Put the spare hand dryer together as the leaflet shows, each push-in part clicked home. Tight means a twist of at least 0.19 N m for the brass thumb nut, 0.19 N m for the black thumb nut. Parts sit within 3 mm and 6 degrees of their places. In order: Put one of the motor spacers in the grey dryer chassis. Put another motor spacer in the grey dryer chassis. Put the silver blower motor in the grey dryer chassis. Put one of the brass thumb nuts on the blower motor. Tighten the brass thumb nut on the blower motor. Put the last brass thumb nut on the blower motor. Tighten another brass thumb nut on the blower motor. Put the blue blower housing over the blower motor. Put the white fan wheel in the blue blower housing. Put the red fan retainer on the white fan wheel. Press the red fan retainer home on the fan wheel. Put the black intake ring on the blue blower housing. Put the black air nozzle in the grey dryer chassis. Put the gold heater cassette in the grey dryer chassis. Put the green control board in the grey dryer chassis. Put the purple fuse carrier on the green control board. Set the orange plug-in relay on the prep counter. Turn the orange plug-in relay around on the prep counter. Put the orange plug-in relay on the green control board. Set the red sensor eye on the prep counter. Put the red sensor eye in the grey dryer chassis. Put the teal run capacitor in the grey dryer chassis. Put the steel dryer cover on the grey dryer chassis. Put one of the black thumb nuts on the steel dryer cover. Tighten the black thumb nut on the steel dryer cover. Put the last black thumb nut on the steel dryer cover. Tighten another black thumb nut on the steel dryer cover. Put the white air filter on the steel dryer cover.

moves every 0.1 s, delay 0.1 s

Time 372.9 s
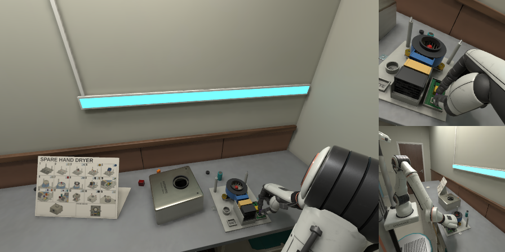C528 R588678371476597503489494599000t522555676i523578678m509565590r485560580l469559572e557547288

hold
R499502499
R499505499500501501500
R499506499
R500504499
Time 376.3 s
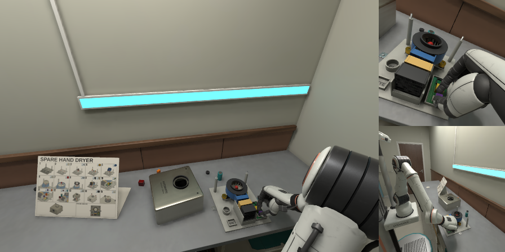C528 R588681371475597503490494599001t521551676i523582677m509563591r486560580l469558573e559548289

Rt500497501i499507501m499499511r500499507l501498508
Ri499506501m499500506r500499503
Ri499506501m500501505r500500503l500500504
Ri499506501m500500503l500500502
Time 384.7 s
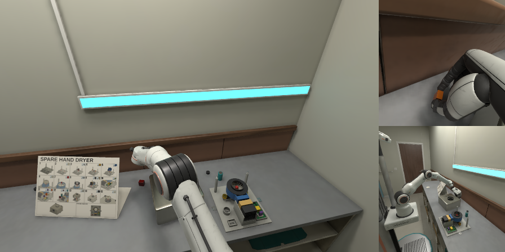C528 R451685445487598516567497574008t522544677i522586678m509562605r486557594l470555584e491580327

Rt500501499i501497499
Rt500506498i501493498m500500498r500500498l500500498
Rt500511497i501489496m500499495r500500496l501500496
Rt501513497r500500496
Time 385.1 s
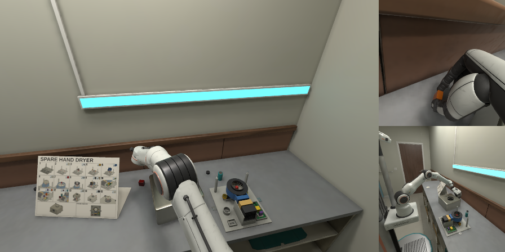C528 R451685445487598516567497574007t522545676i522584678m509562604r486557592l470555583e491580327

R501499500i502489497m500500495r500500496l501501496
Rm500500495r500500496l501501496
Rr500501496
Rm500500496r500501496l500501497
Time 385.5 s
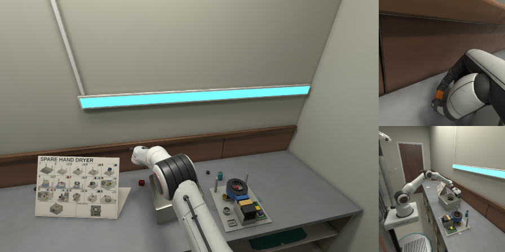C528 R450685445487598516567497574006t522546676i523584678m509562597r486557587l471556578e491581327

R501495499m500500496r500501496l500501497
R501489499
R501478499m500500496r499501497l500501497
R502467498
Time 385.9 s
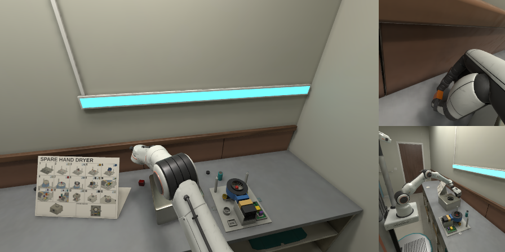C528 R451683445487598516567497574006t522545676i523584678m509562593r486558583l470557575e491580327

R503457491m500501497r499502498l500501498
R505453480
R505454471500501500500
R504459465500503500500m500501499r500502499l500501500
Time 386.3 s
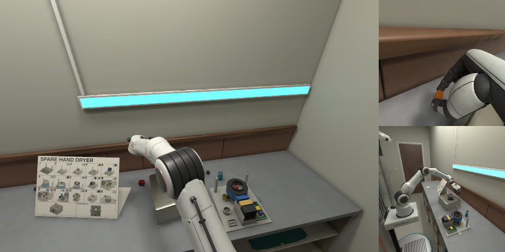C528 R452662437486598517567496574006t522546676i523584678m509563590r486560580l469559572e496566317

R499467459499507499500
R495478452498513499500
R491490448498516499500
R488497447498518499500
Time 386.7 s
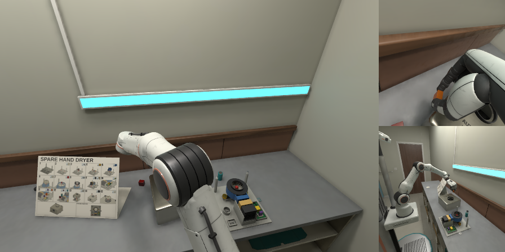C528 R450652418489598519579497561007t522546676i523584678m510564589r486561580l469560572e496558306

R488499447498518499500
R488500447498519499500
R488500447498519499500
R488501448498519499500
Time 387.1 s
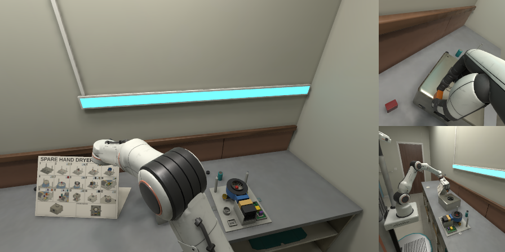C528 R445651395495598521593497537007t522546676i523584678m510564589r486561580l469560572e492557300

R488501447498519499500
R488500447499518500500
R488504448499518500500
R488511449499518500500
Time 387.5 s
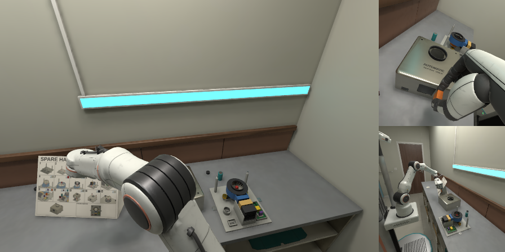C528 R440652375500598521599497514007t522546676i523584678m510564589r486561580l469560572e488557296

R489524454499517500500
R493537465500513500500t502512497
R496547477500508500500
R499550489499504500500
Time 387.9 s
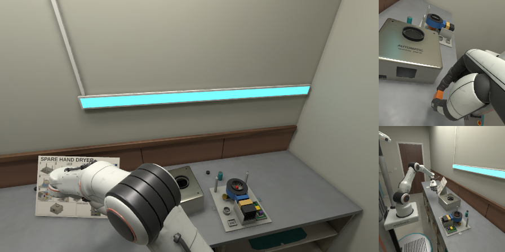C528 R436664358505597522600497491007t522546676i523584678m510564589r486561580l469560572e482561294

R501544496
R501532499
R501519499
R502507499
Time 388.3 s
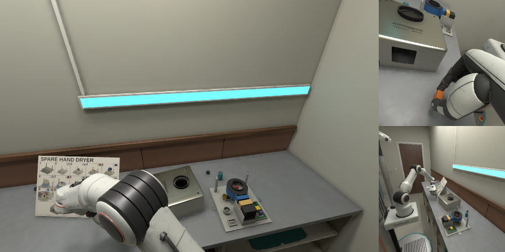C528 R435681356506598521599496489007t522546676i523584678m510564589r486561580l469560572e475567297

hold
hold
hold
R501503498499501501500
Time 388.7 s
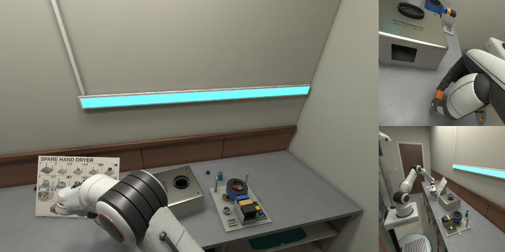C528 R436682356506598521599496489007t522546676i523584678m510564589r486561580l469560572e475568297

R502506496
R502506497499501500500
R502504498
R501503499
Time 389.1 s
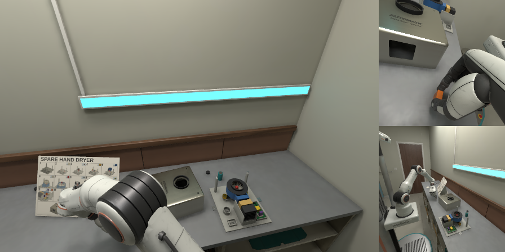C528 R436684355506598519599497488007t522546676i523584678m510564589r486561580l469560572e474568298

R501503499
R501502500
hold
hold
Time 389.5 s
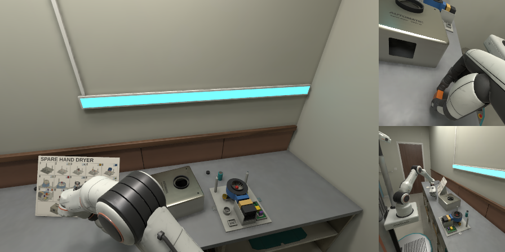C528 R436686355506598519599497488007t522546676i523584678m510564589r486561580l469560572e474569298

hold
hold
R501501499
R501502499
hold
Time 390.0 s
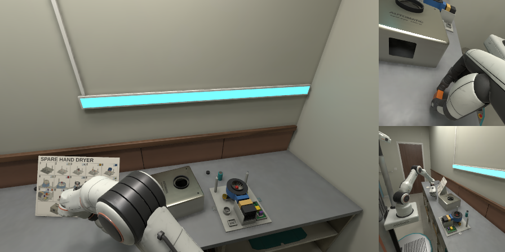C528 R436686355505598519599497488007t522546676i523584678m510564589r486561580l469560572e474569298

hold
Rt501506498i501494498
Rt499500500i500499500
Rt500499500i500501500
Rt500498500i500502500
Rt500498500i500502500
Rt500498500i499503500
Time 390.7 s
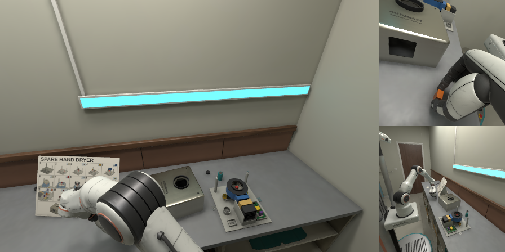C528 R436686355506598519599497488010t522543676i523586678m510564589r486561580l469560572e474569298

Rt500495500i499507500m500498506r500497504l501497503
Rt500497500m500499506r500498504l500498504
Rt499499500m499499511r500498509l501497508
Rm499500506r500500506l501499505
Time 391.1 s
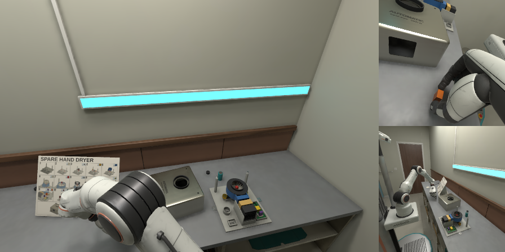C528 R436687355506598519599497488017t522540676i522593678m510563595r486559584l469557576e474570298

Rm499501505r500499503
Rm500500503r500500503l501500502
Rm500500503l500500502
Rm500500503r500500503l500500502
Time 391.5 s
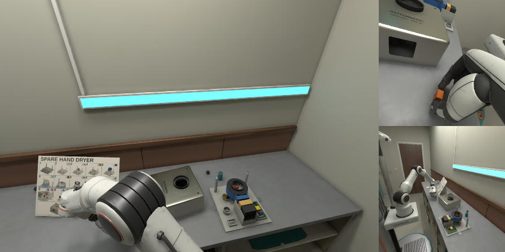C528 R436686355506598519599497488016t521540676i522594678m509562602r486558591l469556582e474570298

Rm500500503r500499502l500500502
R501495499t500496500i499503499r500499502l501500502
R502488499r500499502
R502482499500498500500
R501480500499495500500l500499501
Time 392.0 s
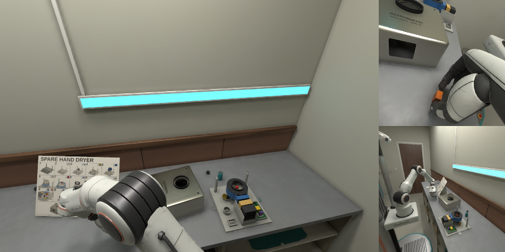C528 R436683355505598519599497488021t521537676i521596678m509562605r486557594l470556584e475567297

R501483499499490499500
R501491499499485499500
R501496498499482499500
R502497499499482499500
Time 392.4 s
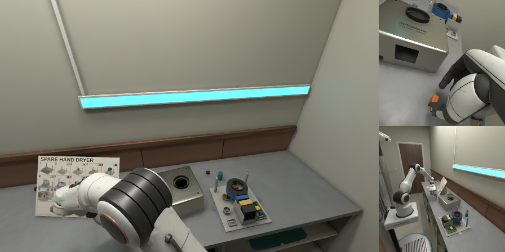C528 R436678355503598518600496503022t521536676i521596678m509562605r486557594l469555585e478564294

R502496499499482499500
R502496499499481499500
R501497498499481499500
R501497498499482499500
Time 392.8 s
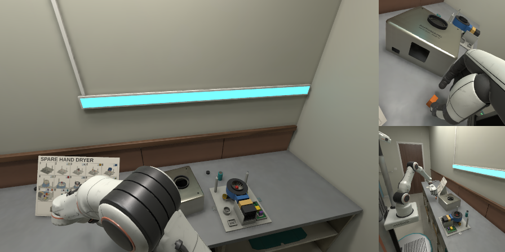C528 R436677355499599516594495535022t521536676i521596678m509562605r486557594l469555585e484557289

R502496498499482500500
R502496499500482500500
R502497499500482500500
R501497498500481500500
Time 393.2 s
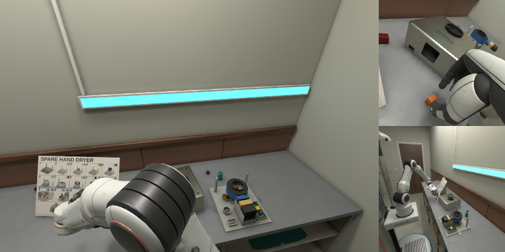C528 R436676354496599514580495560022t521536676i521596678m509562605r486557594l469555585e490552285

R502496498500481500500
R502496498500482500500
R502497499501482500500
R502497499501482500500
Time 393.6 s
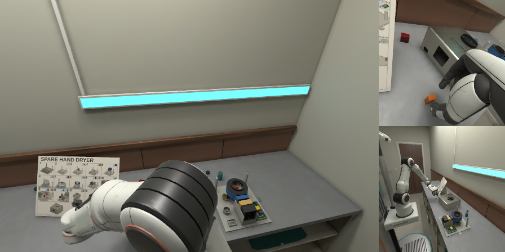C528 R436675354493599512562495578022t521536676i521596678m509562605r486557594l469555585e496548282

R502497499501482500500
R502497499501482501500
R502497499501482501500
R502497499501481501500
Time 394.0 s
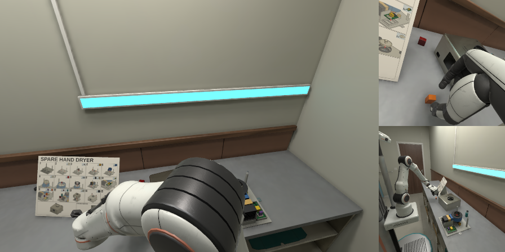C528 R436674354490599511538493592022t521536676i521596678m509562605r486557594l469555585e503545279

R502499499501484501500
R502503499501489501500
R501504500501494500500
R501502500
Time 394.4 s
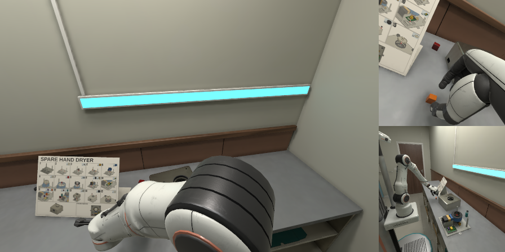C528 R436675353486599510514492599022t521536676i521596678m509562605r486557594l469555585e509543277

hold
hold
R500505504500502501500
R499511508500504501500
